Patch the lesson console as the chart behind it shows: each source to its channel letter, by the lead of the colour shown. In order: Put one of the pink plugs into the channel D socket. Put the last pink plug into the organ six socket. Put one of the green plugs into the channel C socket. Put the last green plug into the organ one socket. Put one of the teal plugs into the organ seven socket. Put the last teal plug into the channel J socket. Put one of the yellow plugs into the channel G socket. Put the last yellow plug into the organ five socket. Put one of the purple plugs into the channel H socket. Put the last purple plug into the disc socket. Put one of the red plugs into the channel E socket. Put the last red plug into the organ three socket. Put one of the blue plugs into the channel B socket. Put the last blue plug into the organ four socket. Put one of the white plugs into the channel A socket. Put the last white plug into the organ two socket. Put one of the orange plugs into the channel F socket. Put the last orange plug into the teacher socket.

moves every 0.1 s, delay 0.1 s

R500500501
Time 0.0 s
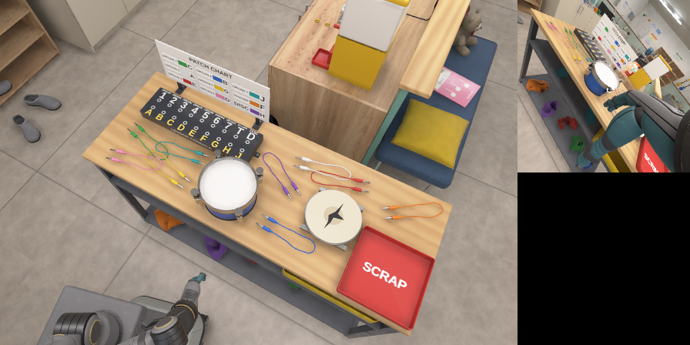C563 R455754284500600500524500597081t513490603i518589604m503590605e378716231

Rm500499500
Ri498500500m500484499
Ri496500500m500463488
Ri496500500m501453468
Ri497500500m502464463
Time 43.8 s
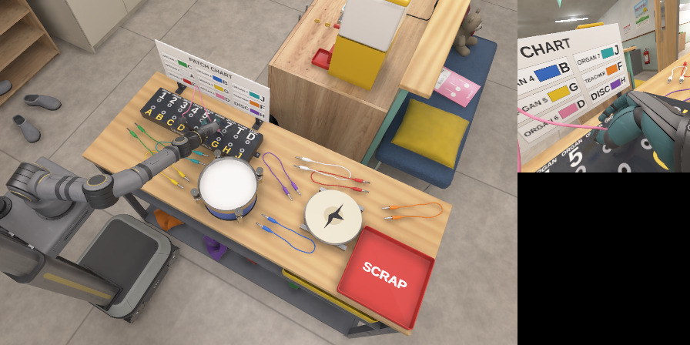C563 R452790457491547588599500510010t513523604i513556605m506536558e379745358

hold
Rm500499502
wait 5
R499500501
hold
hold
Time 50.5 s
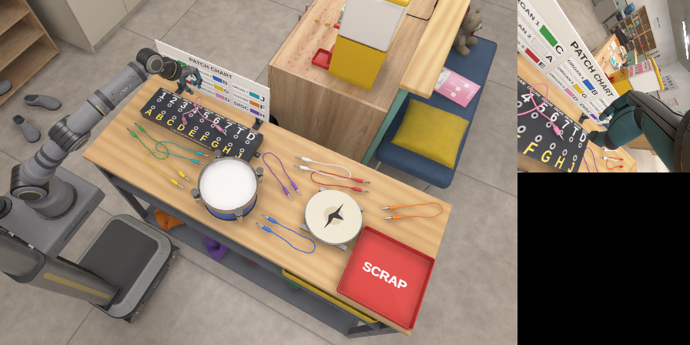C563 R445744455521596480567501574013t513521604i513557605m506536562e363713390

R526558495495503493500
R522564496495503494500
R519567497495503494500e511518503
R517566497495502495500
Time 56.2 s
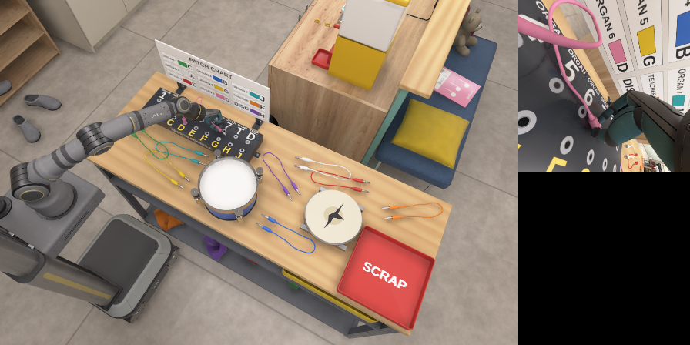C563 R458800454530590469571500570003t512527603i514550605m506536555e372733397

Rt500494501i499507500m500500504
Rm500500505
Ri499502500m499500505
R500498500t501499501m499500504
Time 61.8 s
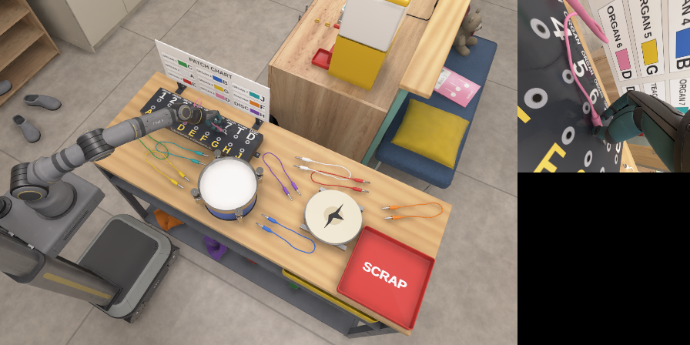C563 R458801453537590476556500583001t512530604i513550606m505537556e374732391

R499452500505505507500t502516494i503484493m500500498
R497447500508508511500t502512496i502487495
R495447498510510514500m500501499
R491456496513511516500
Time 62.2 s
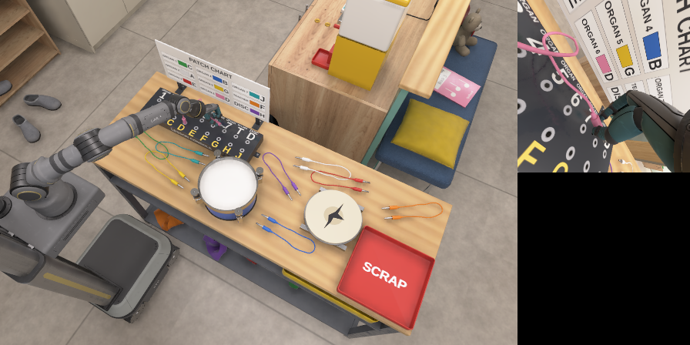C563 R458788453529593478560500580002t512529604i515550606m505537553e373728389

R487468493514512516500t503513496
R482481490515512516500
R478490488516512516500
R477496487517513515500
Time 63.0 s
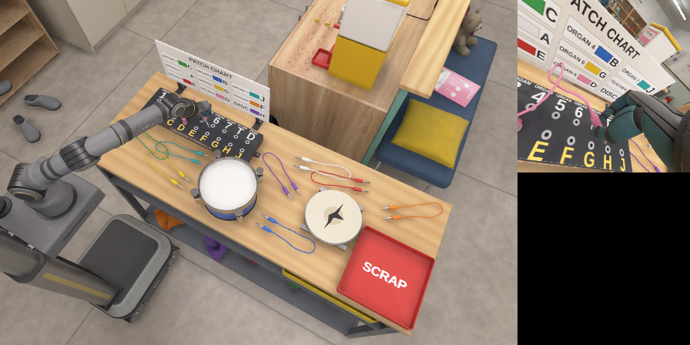C563 R446776449494599509580499560003t512529605i514550606m505538553e371719375

R505501505519512513500
R511501509519513512500i502487495
R513501511520513511500
R514501511520513510500
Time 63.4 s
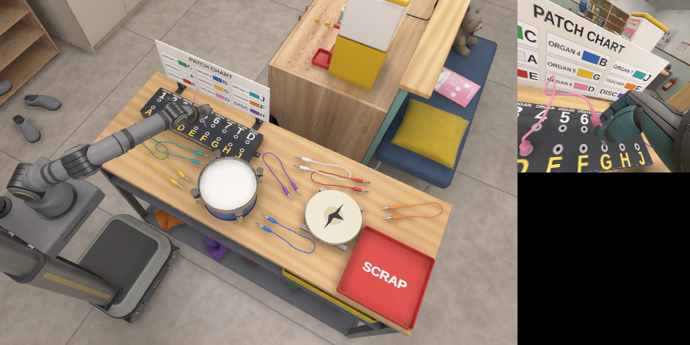C563 R446776450483593531587500549003t513529605i513550606m505538553e373722371

R514502511521513509500
R513503510521513508500
R511506509521512507500
R507509506521512506500
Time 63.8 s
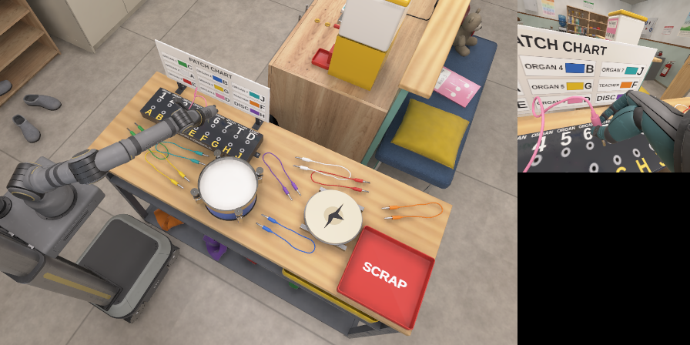C563 R450776455479582554593500536003t514529605i513550606m505538553e376727370

R503512504522512506500
R501516501522513505500
R499518500521512505500t501513495
R498521500518511503500
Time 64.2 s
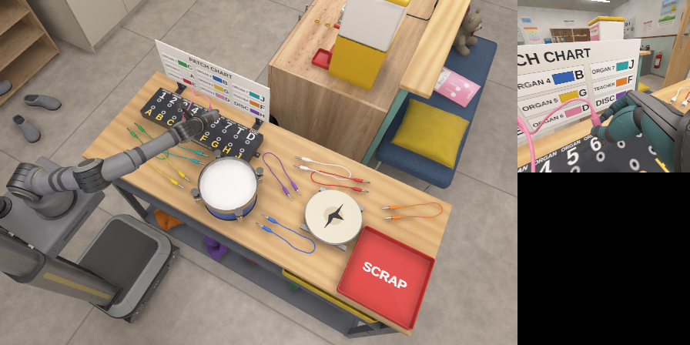C563 R452779457483565574597500523003t514529605i513550606m505538553e377733364

R498523500515509502500
R498524500511506501500
R499522500507504501500
R499516501
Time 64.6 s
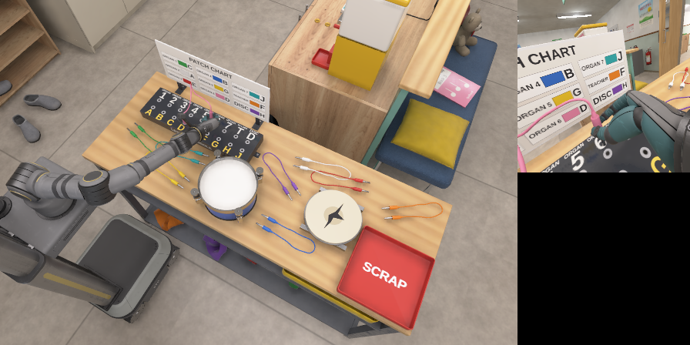C563 R452786457490550586599500512003t513528605i513550606m505538553e379741358

hold
hold
R500501500
hold
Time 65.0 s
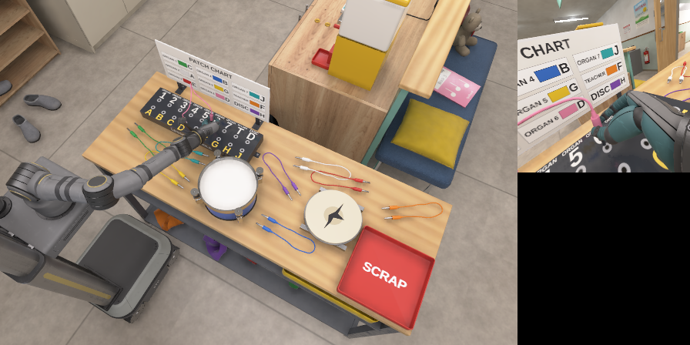C563 R452790457491547588599500510003t513528605i513550606m505538553e379745358

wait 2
R501503500
R502506500
R503509500
R502509501
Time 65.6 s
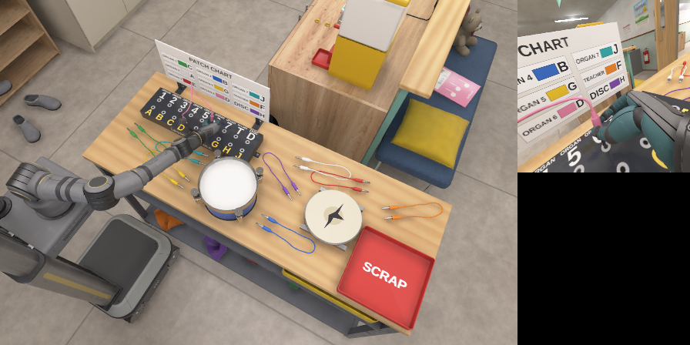C563 R452791457491547588599500510003t513528605i513550606m505538553e380746358

R501509501
R500507500
hold
R500502500
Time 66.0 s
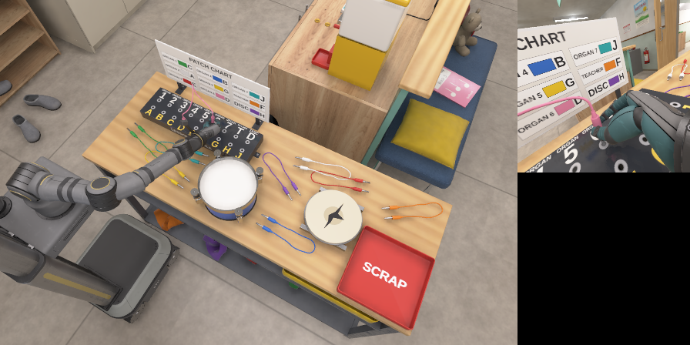C563 R453794457491547588599500510003t513528605i513550606m505538553e380749358

hold
hold
hold
hold
hold
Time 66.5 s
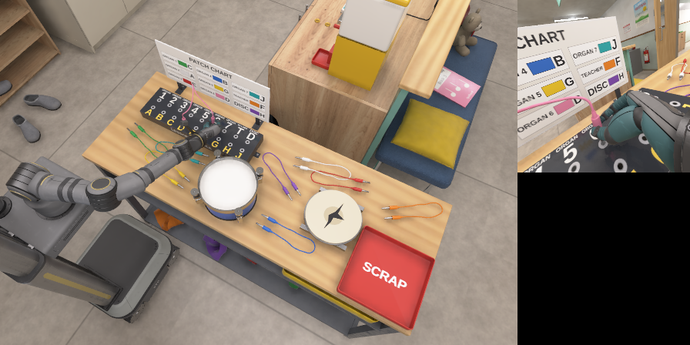C563 R453794457491547588599500510003t513528605i513550606m505538553e380750358

R497501500
R495503500501500500500
R495507499
R497510499
R499510500
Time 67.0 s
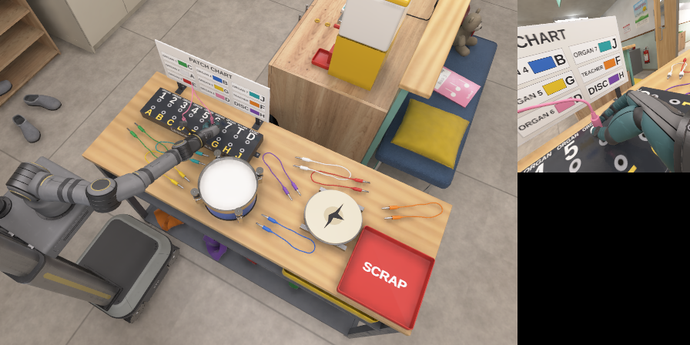C563 R452795457491546588599500510003t512529604i513550605m505538553e380750357

R499508501
Rt502516494i503485494
Rt501513496i502488496
Rt500505499i500496499
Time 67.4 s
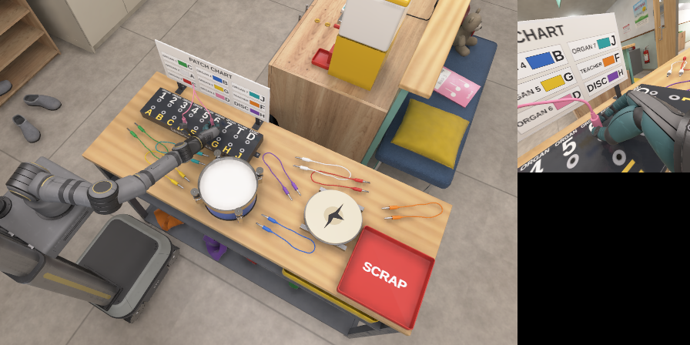C563 R452797457491546588599499510003t512529604i513549605m505538553e380753357

R500502500t500499500i499501500
Rt500498500i499501500
Rt500498500i499502500
Rt500498500i500502500
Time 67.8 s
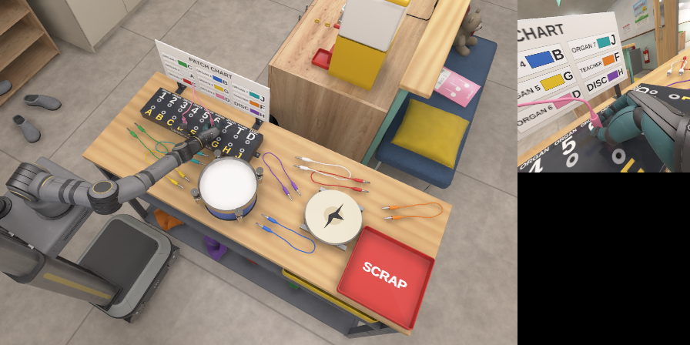C563 R452798457491546588599500510005t512527605i513551606m505538553e380753357

Rt500497500i500503500
hold
Rm500501503
Rm500499506
Rm500498507
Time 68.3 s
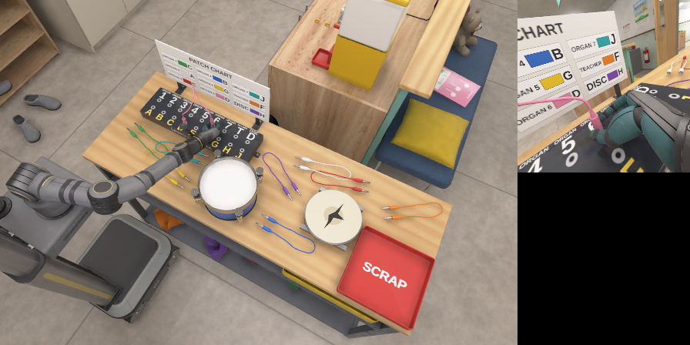C563 R452798457491546588599500510010t512524605i513555606m505538554e380753357

Rm500499504
R499499501499500500500m500500502
R499493502492500499500m500500502
R499486503484500499500m500500502
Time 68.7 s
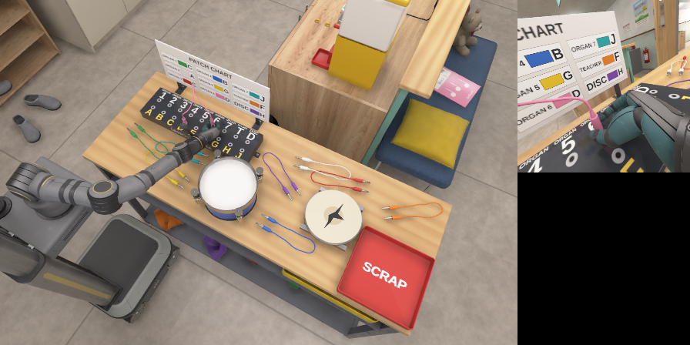C563 R451798457491547588599500510010t512524605i513555606m505537560e380753357

R500480503478500498500
R501477502475500497500m500500502
R501481502475500497500m500500501
R502486502475501497500
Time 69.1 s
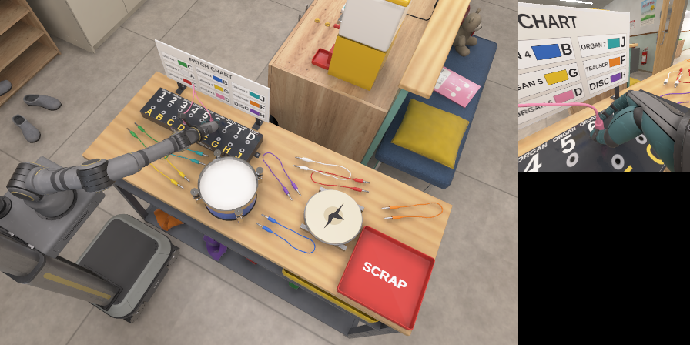C563 R451793457492566575599500511009t512524605i513555606m505537562e378734367

R501491503475501497500
R501493503475501497500
R500495503474500497500
R500496503474500497500
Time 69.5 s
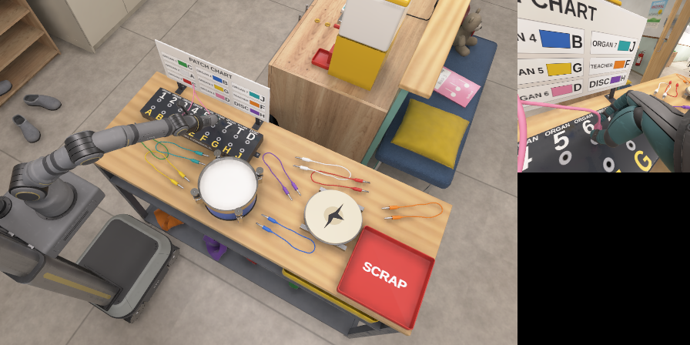C563 R451791458494584554599500510009t512524605i513555606m505537562e372722383

R500496503474500497500e486500537
R500497504475500497500t500504500i500495500
R500498503475501497500t501506500i501493500
R500498503476501497500
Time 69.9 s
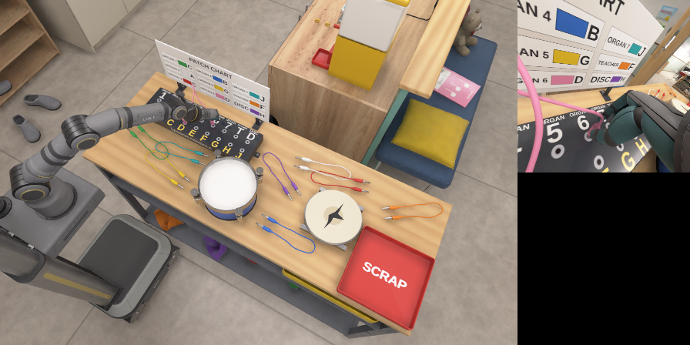C563 R451791458497596529599500511007t512525605i513553606m505537562e367721395

R500498503482501498500t501503499i501495498
Rt501511497i502488496m500500498
R500500500496500499500t500502500i499500500m499500500
Rt500504499i500496499
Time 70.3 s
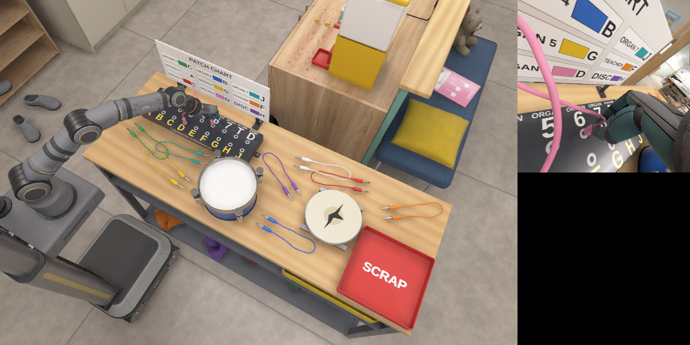C563 R452790458499599510600500510000t513530604i514546605m505537561e365724403

R500505500t501512496i502488495m500500498
R500511500t501515495i503485494
R500517500t501511496i502489496
R500521499t501508497i501491497m500500497
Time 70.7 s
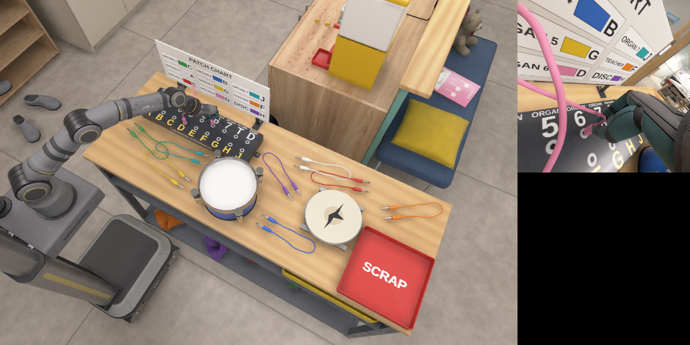C563 R452791458500599510599499510000t513531604i515546605m505537560e365725403

R500523499t500506498i499493498
R500522500t501505499i500494498m500500497
R499519500t501504499i500495498m500500497
Rt501504499i500496499
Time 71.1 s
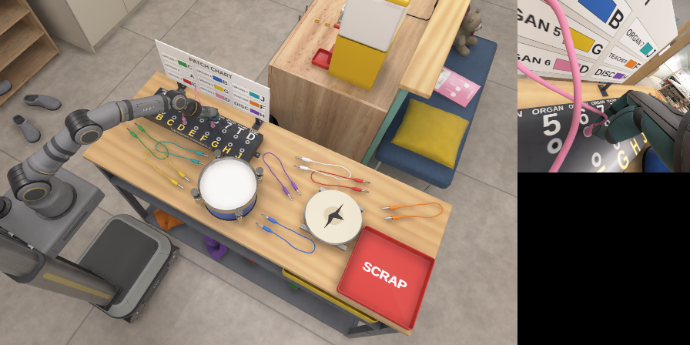C563 R452795458501599511599498510000t512530604i514545605m505537557e365726404

Rt501503499i500497499m500500499
Rt501506498i501494498m500500501
R499517499
hold
R499512499
R499503500m500500501
R499498500t500503499i500497499
